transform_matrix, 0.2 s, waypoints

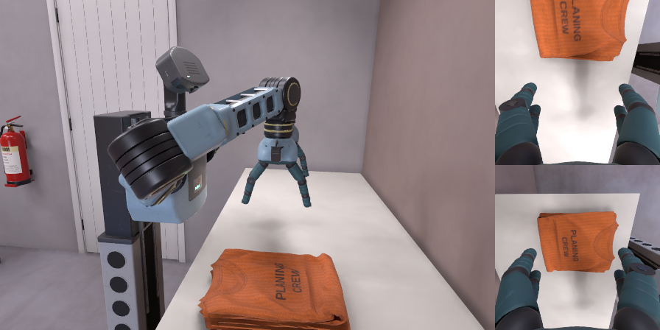R 358 -231 309, 1 0 -100, -100 0 -1, 112, tips 19 -66 131, 19 66 131, -19 66 131, -19 -66 131. L 369 8 308, 0 0 -100, -100 1 0, 112, tips 18 66 131, 19 -66 131, -19 -66 131, -19 66 131. Base. Camera 372 -886 544, -12 96 -24, 99 12 1
right matrix: -0.004 -1.000 0.010 0.358 -1.000 0.004 0.002 -0.231 -0.002 -0.010 -1.000 0.309; gripper: 0.112; thumb: 0.019 -0.066 0.131; index: 0.019 0.066 0.131; middle: -0.019 0.066 0.131; ring: -0.019 -0.066 0.131
left matrix: -0.006 -1.000 0.005 0.369 -1.000 0.006 -0.004 0.008 0.004 -0.005 -1.000 0.308; gripper: 0.112; thumb: 0.018 0.066 0.131; index: 0.019 -0.066 0.131; middle: -0.019 -0.066 0.131; ring: -0.019 0.066 0.131
base: 0.000 0.000 0.000

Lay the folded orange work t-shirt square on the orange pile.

right matrix: -0.003 -1.000 0.007 0.354 -1.000 0.003 0.004 -0.230 -0.004 -0.007 -1.000 0.311
left matrix: -0.006 -1.000 0.001 0.365 -1.000 0.006 -0.001 0.010 0.001 -0.001 -1.000 0.310
